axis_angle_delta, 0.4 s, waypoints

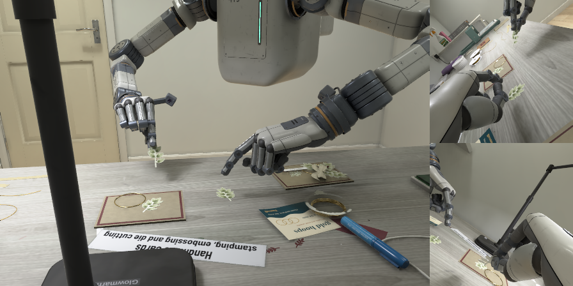R 467 33 74, 39 67 -63, 34 53 78, 0, tips 15 39 124, 17 50 125, 7 44 65, -10 42 58, -22 41 52. L 415 254 29, 19 -24 -95, -63 71 -30, 0, tips 33 -78 95, 29 -110 121, 6 -41 64, -10 -38 59, -22 -37 55. Camera 904 551 296, -73 -60 -32, -63 78 -2

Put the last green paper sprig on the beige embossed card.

right position: 7.4 4.8 -1.4; rotation: -0.86 0.51 -0.07 5.2; thumb: 0.1 0.7 -0.2; index: 0.1 -0.6 -0.2; middle: 0.0 0.0 0.0; ring: 0.0 -0.1 0.1; little: 0.1 -0.1 0.1
left position: 0.3 0.8 0.1; rotation: -0.19 -0.04 -0.98 1.1; thumb: 0.0 0.0 0.0; index: 0.0 0.0 0.0; middle: 0.0 0.0 0.0; ring: 0.0 0.0 0.0; little: 0.0 0.0 0.1
